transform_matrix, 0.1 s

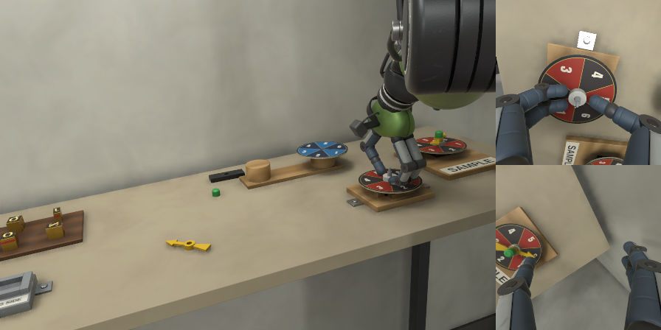R 622 -187 124, 22 0 -98, 89 -40 20, 126, tips 0 -75 146, 12 74 147, -12 74 147. L 404 67 30, 1 -1 -100, 99 11 0, 27, tips 0 23 128, 12 -22 131, -12 -21 131. Camera -224 502 352, 90 -25 -35, -30 -95 -9
right matrix: 0.394 0.894 0.216 0.622 0.915 -0.403 0.002 -0.187 0.089 0.197 -0.976 0.124; gripper: 0.126; thumb: 0.000 -0.075 0.146; index: 0.012 0.074 0.147; middle: -0.012 0.074 0.147
left matrix: -0.110 0.994 0.005 0.404 0.994 0.110 -0.007 0.067 -0.007 0.005 -1.000 0.030; gripper: 0.027; thumb: 0.000 0.023 0.128; index: 0.012 -0.022 0.131; middle: -0.012 -0.021 0.131

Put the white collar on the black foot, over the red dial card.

right matrix: 0.394 0.894 0.216 0.623 0.915 -0.403 0.002 -0.187 0.089 0.197 -0.976 0.123
left matrix: -0.110 0.994 0.005 0.404 0.994 0.110 -0.007 0.067 -0.008 0.004 -1.000 0.029; gripper: 0.039; thumb: 0.000 0.029 0.130; index: 0.012 -0.027 0.131; middle: -0.012 -0.024 0.131
